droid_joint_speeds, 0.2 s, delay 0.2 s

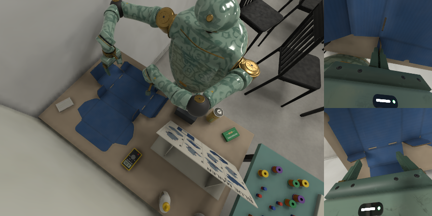R joints 61 77 -48 123 124 -118 -15, 400 -368 124, 5 1 -100, 99 12 6, 99. L joints 105 -8 -106 96 133 -84 127, 303 -106 73, -23 0 -97, 10 -100 -2, 2. Torso joints 299. Base. Camera 662 172 897, -31 -18 -93, -65 76 7

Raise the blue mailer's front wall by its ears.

[0.00, 0.00, 0.00, 0.00, 0.00, 0.00, 0.00, 0.10, -0.32, 0.02, 0.07, -0.68, 0.73, -0.50, -0.47, 1.00, 0.000, 0.000, 0.000, 0.00]
